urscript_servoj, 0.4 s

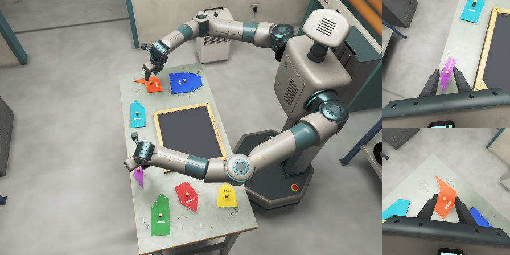R joints 75 43 -68 91 -123 105 95, 714 -380 72, 21 -31 -93, -83 -56 0, 56. L joints 84 20 -76 49 -90 75 -40, 852 142 77, 20 -34 -92, -91 -41 -5, 44. Torso joints 630. Base. Camera 758 757 1231, -13 -54 -83, -97 22 1
servoj([1.3152, 0.7518, -1.1890, 1.5893, -2.1542, 1.8268, 1.6624]) # right
rq_move(144) # right
servoj([1.4745, 0.3540, -1.3300, 0.8603, -1.5636, 1.3157, -0.6952]) # left
rq_move(167) # left
set_torso([0.630])
set_base([0.000, 0.000, 0.0000])

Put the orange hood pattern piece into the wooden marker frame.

servoj([1.4691, 0.3509, -1.3311, 0.8463, -1.5651, 1.3102, -0.7190]) # left
set_base([0.000, 0.000, 0.0004])
